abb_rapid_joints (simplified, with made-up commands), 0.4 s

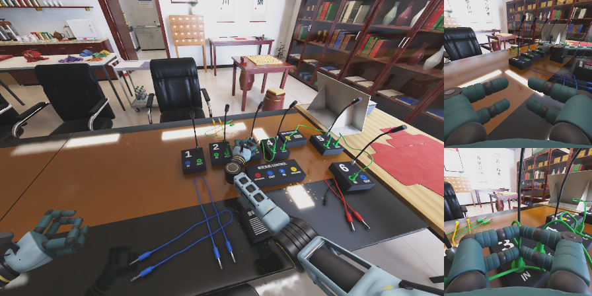R joints 33 -6 -33 53 102 53 5, 698 -133 100, 92 -39 -4, -39 -92 1, 0, tips 19 -4 109, 19 8 110, -19 8 110, -19 -6 109. L joints -50 13 55 123 123 -68 9, 304 389 166, 83 -54 -17, -55 -84 0, 24, tips 19 20 109, 19 -20 109, -19 -20 109, -19 20 109. Torso joints 652. Base. Head 0 44. Camera 128 2 597, 73 -1 -69, -1 -100 0
T_ROB_R: MoveAbsJ [32.7,-5.8,-33.5,53.3,101.9,53.3,4.8], v10, fine, tool0;
T_ROB_R: g_MoveTo 0.0;
T_ROB_R: Set_thumb [18.6,-4.2,109.1];
T_ROB_R: Set_index [18.6,7.7,109.6];
T_ROB_R: Set_middle [-18.6,8.5,110.1];
T_ROB_R: Set_ring [-18.6,-6.2,108.7];
T_ROB_L: MoveAbsJ [-49.7,13.3,55.3,122.8,123.0,-67.7,9.0], v10, fine, tool0;
T_ROB_L: g_MoveTo 24.2;
T_ROB_L: Set_thumb [18.6,20.0,109.5];
T_ROB_L: Set_index [18.6,-20.3,108.8];
T_ROB_L: Set_middle [-18.6,-20.0,108.7];
T_ROB_L: Set_ring [-18.6,20.2,109.0];
Set_torso [651.8];
Set_base [0.0,0.0,0.0];
Set_head [-0.4,43.5];

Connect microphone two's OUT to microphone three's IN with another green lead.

T_ROB_R: MoveAbsJ [31.7,-5.7,-33.1,55.3,102.2,53.7,3.7], v20, fine, tool0;
T_ROB_R: g_MoveTo 23.3;
T_ROB_R: Set_thumb [18.6,-20.8,109.1];
T_ROB_R: Set_index [18.6,20.4,109.3];
T_ROB_R: Set_middle [-18.6,20.6,108.9];
T_ROB_R: Set_ring [-18.6,-20.9,109.5];
T_ROB_L: MoveAbsJ [-49.8,13.3,55.4,122.9,123.2,-67.8,9.0], v10, fine, tool0;
T_ROB_L: g_MoveTo 24.3;
T_ROB_L: Set_thumb [18.6,20.0,109.4];
T_ROB_L: Set_index [18.6,-20.2,109.1];
T_ROB_L: Set_middle [-18.6,-20.7,108.8];
T_ROB_L: Set_ring [-18.6,20.1,109.2];
Set_base [0.2,-0.1,0.0];
